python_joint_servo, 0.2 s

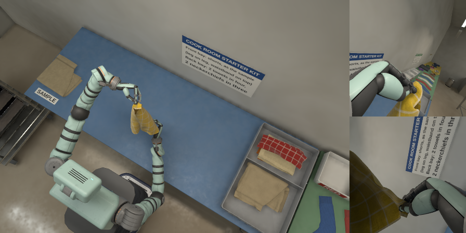R joints 25 11 -21 97 6 14 120, 536 -34 308, 16 76 63, 97 -23 4, 0, tips 13 34 105, 19 42 106, 4 35 103. L joints 105 31 -19 55 137 -93 75, 490 -30 670, -53 -77 -34, -81 58 -6, 0, tips 10 -40 101, 17 -32 101, 2 -44 108. Torso joints 287. Base. Camera 203 -425 1707, 28 19 -94, 51 -86 -2
right.servo_j([0.435, 0.188, -0.373, 1.690, 0.109, 0.241, 2.097])
right.gripper.move(0.000)
right.move_thumb(0.013, 0.034, 0.105)
right.move_index(0.019, 0.042, 0.106)
right.move_middle(0.004, 0.035, 0.103)
left.servo_j([1.824, 0.537, -0.330, 0.954, 2.390, -1.620, 1.307])
left.gripper.move(0.000)
left.move_thumb(0.010, -0.040, 0.101)
left.move_index(0.017, -0.032, 0.101)
left.move_middle(0.002, -0.044, 0.108)
torso.move(0.287)
base.move(0.000, 0.000, 0.000)

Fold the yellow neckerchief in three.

right.servo_j([0.422, 0.220, -0.360, 1.755, 0.122, 0.135, 2.106])
right.move_thumb(0.018, 0.071, 0.083)
right.move_index(0.014, 0.017, 0.091)
right.move_middle(0.005, 0.028, 0.098)
left.servo_j([1.786, 0.593, -0.332, 1.021, 2.387, -1.634, 1.334])
left.move_thumb(0.017, -0.065, 0.085)
left.move_index(0.014, -0.017, 0.091)
left.move_middle(0.005, -0.027, 0.098)
